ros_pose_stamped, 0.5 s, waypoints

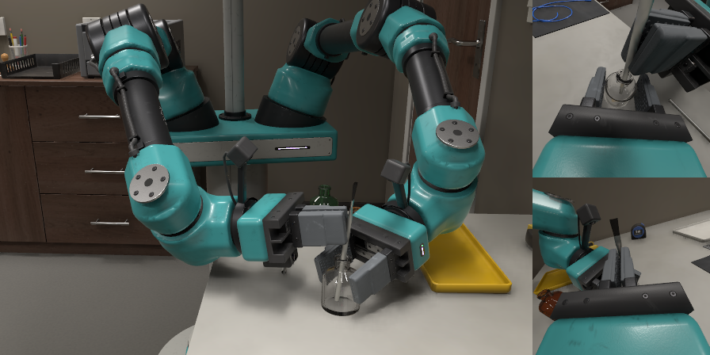R 879 25 103, 49 86 16, 87 -49 1, 5. L 884 35 40, 47 -82 -31, -87 -50 0, 46. Camera 1438 -143 361, -93 15 -33, 15 99 0
right_pose: {position: {x: 0.8792, y: 0.0252, z: 0.1035}, orientation: {x: -0.557, y: -0.327, z: -0.660, w: 0.383}}
right_gripper: {position: 0.0047}
left_pose: {position: {x: 0.8838, y: 0.0346, z: 0.0404}, orientation: {x: 0.702, y: -0.404, z: 0.507, w: 0.295}}
left_gripper: {position: 0.0456}

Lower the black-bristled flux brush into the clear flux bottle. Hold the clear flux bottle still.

right_pose: {position: {x: 0.8792, y: 0.0252, z: 0.1005}, orientation: {x: -0.558, y: -0.327, z: -0.660, w: 0.382}}
right_gripper: {position: 0.0177}
left_pose: {position: {x: 0.8839, y: 0.0348, z: 0.0405}, orientation: {x: 0.702, y: -0.404, z: 0.507, w: 0.295}}
left_gripper: {position: 0.0357}
